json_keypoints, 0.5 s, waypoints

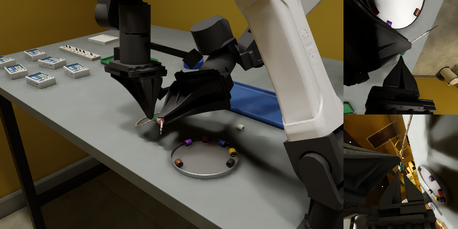R 369 287 68, -24 94 -23, -19 -28 -94, 11. L 407 286 64, -3 14 -99, 8 99 14, 0. Camera -32 698 358, 61 -65 -45, -75 -66 -5
{"right": {"points": [397.7, 173.9, 95.1, 371.8, 291.4, 82.5, 365.9, 282.9, 53.3]}, "left": {"points": [409.8, 269.1, 182.9, 407.4, 296.1, 65.6, 405.9, 276.4, 62.8]}}

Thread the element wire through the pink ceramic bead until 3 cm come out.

{"right": {"points": [396.5, 174.0, 89.5, 369.5, 291.3, 77.7, 363.0, 283.3, 50.0]}, "left": {"points": [393.4, 273.1, 181.8, 396.9, 298.5, 64.2, 392.2, 279.2, 61.6]}}
